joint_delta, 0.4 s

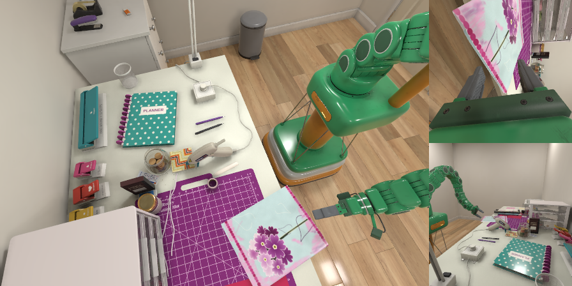R joints -78 17 -7 31 95 -18 86, 400 451 45, 88 -6 -46, 46 -3 89, 64. Camera 731 452 786, -7 -44 -89, -96 26 -5

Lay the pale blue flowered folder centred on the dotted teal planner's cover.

R545519486492467494533500
